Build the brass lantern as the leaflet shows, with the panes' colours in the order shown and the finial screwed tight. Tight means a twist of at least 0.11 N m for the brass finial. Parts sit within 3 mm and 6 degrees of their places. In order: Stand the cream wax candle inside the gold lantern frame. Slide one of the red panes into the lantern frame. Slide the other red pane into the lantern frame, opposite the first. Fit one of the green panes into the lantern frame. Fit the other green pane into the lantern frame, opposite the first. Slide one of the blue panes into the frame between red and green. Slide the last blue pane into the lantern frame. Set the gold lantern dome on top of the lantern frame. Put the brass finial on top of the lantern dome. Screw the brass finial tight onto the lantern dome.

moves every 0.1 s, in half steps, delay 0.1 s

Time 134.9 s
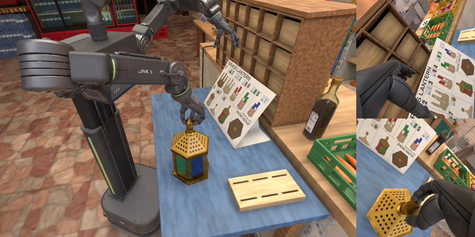C536 R505602389477597502597524496027t511520604i520560605m505559604r492534548l482534543e437528344 L551570489500600500408500539080t513510603i518411604m503410605r489410602l476412586e483531558

R499498498497644499500t505524492i498487497m500490497r500501499e550466555
R497498499497636499500t505525492i498485496m499488497r500501499e553460565
R497498499497600499500t505523492i498487496m499490497
Rt505521494i499489497m500492498r500501499
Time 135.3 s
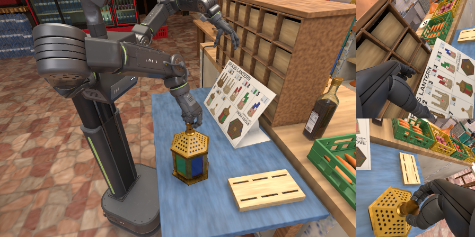C536 R505602389485597517566523428026t511520604i520559605m504558604r492535547l482535543e444523352 L551570489500600500408500539080t513510603i518411604m503410605r489410602l476412586e484530558

Rt505516496i499492498m501495499
Rt505512497i499494499m501496499
Rt505509498i499495499m500498499
Rt504506499i499496500m500499500
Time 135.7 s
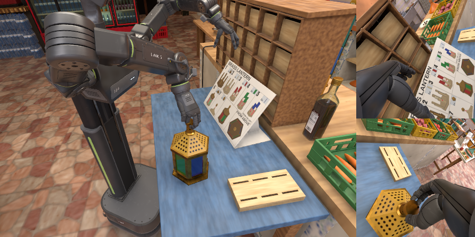C536 R505602389488597519554522419027t512520604i520559605m505558604r492536547l482535543e446522354 L551570489500600500408500539080t513510603i518411604m503410605r489410602l476412586e484530558

R501500502500492500500t501503500i500498500
R501500502500476500500t499501500i500499500m500499500
R500500504500446500500t499500500i500501500m500501500
R500500504500406500500t500499500i500502500m500501500e468520462
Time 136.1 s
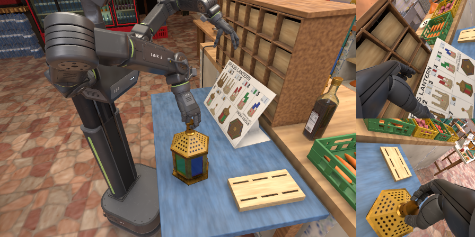C536 R505602389486597518559522423029t512518605i520560606m505559605r492536547l482535543e445523353 L551570489500600500408500539080t513510603i518411604m503410605r489410602l476412586e484530558

R500498504500376500500t500499500i500503500m500502500
R497498504500358500500t500497500i500503500m500502500
R496498502502352499500i500501500m500502500e460548447
R496500502502350499500t500497500m500501500r500500501l500500501
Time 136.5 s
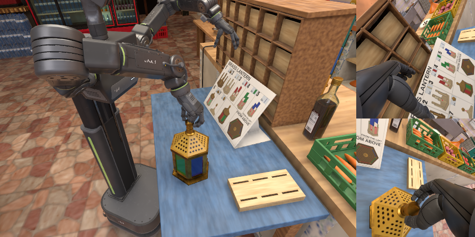C536 R505602390477597505594523476034t512516605i520563606m505562605r492536547l482535543e438528344 L552570489500600500408500539080t513510603i518411604m503410605r489410602l476412586e483531558

R496500502502350499500t501499500r500500503
R496498502501352497500r500499503l500498504
R496498502502352499500t501501500i500501500m501500500r500498505l500499503
R495498503502350499500r500499504e527562490
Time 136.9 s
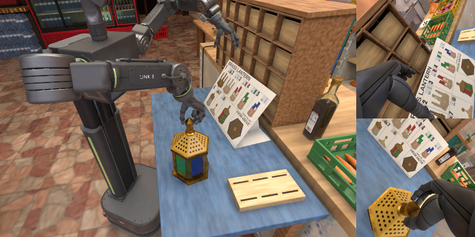C536 R505602390481597486581524554036t512514605i520563606m505563605r492535550l482534546e437538339 L552570489500600500408500539080t513510603i518411604m503410605r489410602l476412586e483531558

R495500503503350501500l501499502
R492500502503350501500r500500502l501499503e549542515
R492500502503350501500e558510532
R493500499503350501500r500500502e559468550
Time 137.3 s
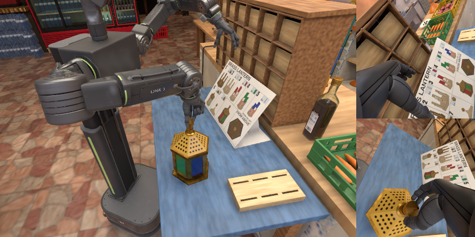C536 R505602390497597477513524596035t513515605i520563606m506563605r492534554l482533549e443546340 L552570489500600500408500539080t513510603i518411604m503410605r489410602l476412586e483531558

R494498501502374499500r500500501l500500501e552450554
R496496500502420499500
hold
hold
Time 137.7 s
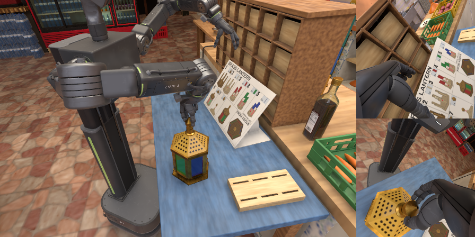C536 R505602390511598481452522585036t513515605i520563606m506563605r492534555l482533550e449540346 L552570489500600500408500539080t513510603i518411604m503410605r489410602l476412586e483531558

hold
R496500497498500501500
hold
hold
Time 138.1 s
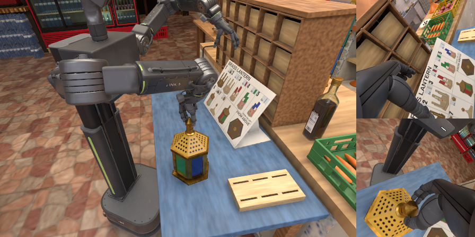C536 R505602390512597481450522584035t513515605i520563606m506563605r492534555l482533550e450539347 L551570489500600500408500539080t513510603i518411604m503410605r489410602l476412586e483531558

hold
hold
R496500497
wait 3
R497500499500506500500t500503500i500496500m500498501
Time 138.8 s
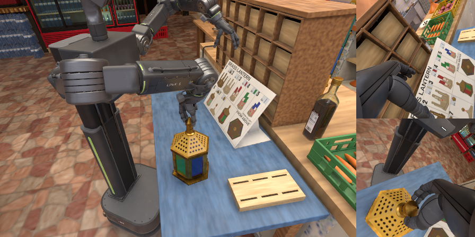C536 R504602390511597480450523584035t513515605i520563606m506563605r492534555l482533550e450539347 L552570489500600500408500539080t513510603i518411604m503410605r489410602l476412586e483531558

R497500499500514500500t500504499i500497499m500499500
R497500499500534500500t501516497i499492498m499493498r500500499l500500499e488490495
R498498501500556500500t500503500i500498500m500498500r500499500l500501500
R498498501499588498500t502515497i499493499m500494498r500500499l500500499
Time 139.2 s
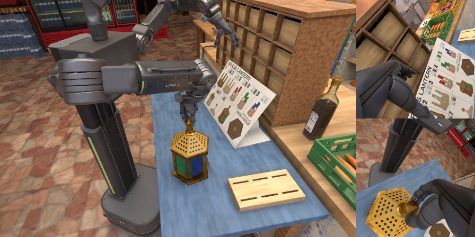C536 R505602389508597479464523590028t512519604i520560605m505559605r492534555l482533549e448538346 L552570489500600500408500539080t513510603i518411604m503410605r489410602l476412586e483531558

R500498500499614498500t504527491i499486497m500488496r500500497l500500498
R502498499501632497500t505532487i498484495m499486494
R502498499502640499500t504527490i498487496m499489496l501500498e453470484
R500498500502644499500t504524492i498488497m500490497r500500498l501501498e458472489
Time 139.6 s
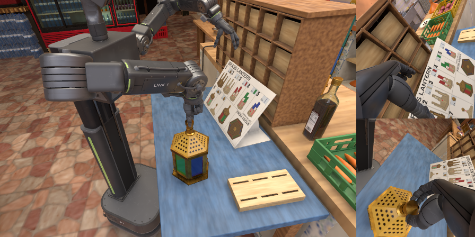C536 R505603389493597477529524593026t511520604i520558605m505558604r492534552l482533547e441534343 L551570489500600500408500539080t513510603i518411604m503410605r489410602l476412586e483531558

R500498500502644499500t504519494i499490497m500492498r500500498e464484488
R499498498501644497500t504514497i499492499m500494499r500500498l500500498e475484495
R499498498501642497500t504511498i499494499m500496499r500500498l500500498e488488499
R499498498501642497500t504508499i499496500m500497500r500500498
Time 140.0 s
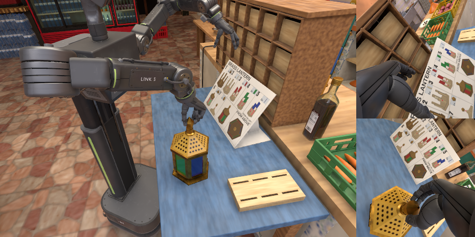C536 R505603389479597490587523543027t511519604i520559605m505559605r492534550l482533545e436531341 L552570489500600500408500539080t513510603i518411604m503410605r489410602l476412586e483531558

R499498498499644498500t503506499m500498500r499501499l500501499e519478522
R498500496499644498500t503505499i500497499m500498500
R498500496497644499500t503504499i500497499r500501501l500500501
R496500497497644499500r500500502l500500502
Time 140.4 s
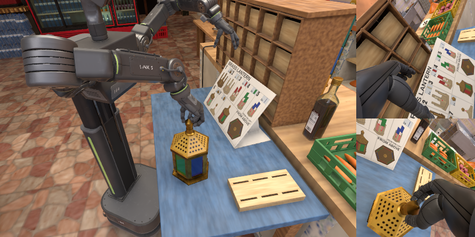C536 R505603389478597508592523467028t512519604i520559605m505559605r492535549l482534544e439527346 L551570489500600500408500539080t513510603i518411604m503410605r489410602l476412586e483531558

R496498497497636499500t503508499i499495499m500496499e551466561
R495498498497600499500t502513497i499493498m500494498
Rt503518496i499490498m500491497r500501499l500500499
Ri499491498r500501498
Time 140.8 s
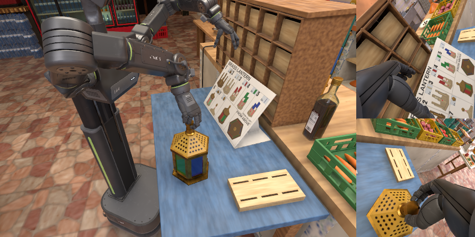C536 R505603389487597519556523420027t513520604i520558605m505559605r492535550l482534546e445523353 L552570489500600500408500539080t513510603i518411604m503410605r489410602l476412586e483531558

Rt502516496l500501498
Rt502514497i499492498m500493498r500501498
R498500501500500500500t502511497i499494498m500494498l500501498
Rt501509498i499494499m500495499
Rt501508498i499495499m500496499r500500499
R498498501500492500500t501504500i500498500m500498500
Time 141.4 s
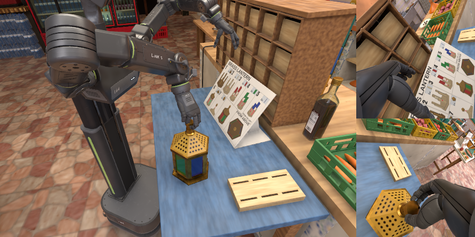C536 R505603389488598518554522419027t513519604i520559605m505559605r492536548l481535543e446523354 L551570489500600500408500539080t513510603i518411604m503410605r489410602l476412586e483531558

R498498501500478500500t500501500i501500500m500499500r500500501l500500501
R498500501500446500500t500499500i500501500m500501500r500500501e481508478
R499500503500408500500t500499500i500501500m500502500
R499500503500376500500t500498500i500502500m500502500
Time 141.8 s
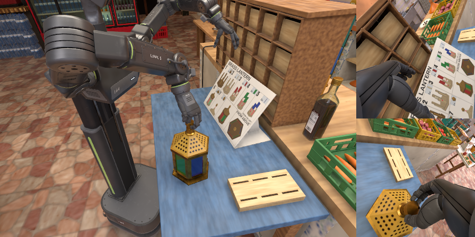C536 R505603389484597516567522429030t513518605i520560605m505561606r492536548l481535544e443524351 L552570489500600500408500539080t513510603i518411604m503410605r489410602l476412586e483531558

R497498504502358499500t500498500i500503500m500502500e455538445
R496500502502352499500t500498500i500502500
R496498502502350499500r500499502l501499502
R497498504502350499500r500499504l500499502
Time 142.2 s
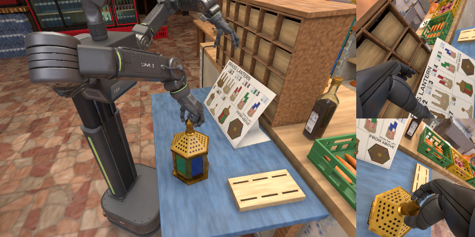C536 R505603390477597500597523497034t513516605i520563605m505563606r492536548l481535544e437531342 L551570489500600500408500539080t513510603i518411604m503410605r489410602l476412586e483531558

R496498502502352499500r500500503l501498504
R496500502502352499500r500501503l500499503e514568479
R494500501502352499500r500500502l500500501
R494500501502350499500l500500501e540554503
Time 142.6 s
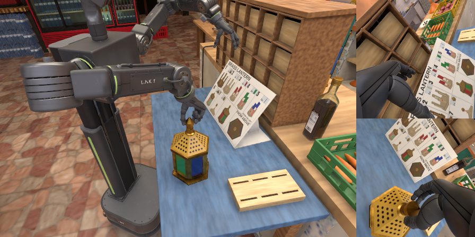C536 R505602390484597483567524570035t513515605i520563605m505563606r492536552l482533548e438541338 L552570489500600500408500539080t513510603i518411604m503410605r489410602l476412586e483531558

R492500502503350501500r500500501l500500501
R494498501503350501500r500500501e558510532
R492500502503350501500l500500501e561468551
R494498501502374499500r500499501e549446553
